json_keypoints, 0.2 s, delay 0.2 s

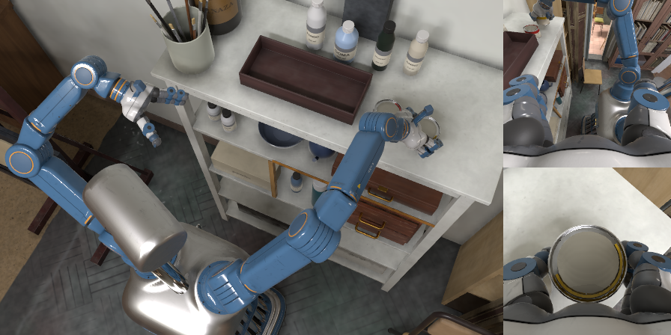R 598 -476 1592, 53 -49 -69, -68 -73 0, 71, tips 0 -47 116, 15 45 117, -16 48 117. L 303 119 1735, -1 -92 -40, -99 -5 14, 115, tips 0 72 116, 15 -71 117, -15 -71 117. Camera -136 -422 2871, 33 23 -92, 43 -90 -7
{"right": {"points": [534.8, -417.4, 1675.2, 629.1, -442.8, 1592.0, 567.2, -509.7, 1592.1], "thumb": [0.0, -47.4, 115.8], "index": [14.7, 45.1, 117.3], "middle": [-16.0, 47.6, 117.2]}, "left": {"points": [304.3, 228.9, 1783.2, 236.8, 115.3, 1744.8, 369.9, 122.3, 1726.2], "thumb": [0.0, 72.0, 115.6], "index": [15.2, -70.7, 117.3], "middle": [-15.2, -70.7, 117.3]}}

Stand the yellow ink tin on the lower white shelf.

{"right": {"points": [429.3, -410.8, 1682.2, 522.3, -426.5, 1598.8, 479.8, -490.3, 1598.6], "thumb": [0.0, -25.0, 110.8], "index": [15.3, 27.4, 114.3], "middle": [-15.4, 25.9, 113.3]}, "left": {"points": [302.8, 229.2, 1783.4, 235.5, 115.6, 1744.9, 368.6, 122.7, 1726.5]}}
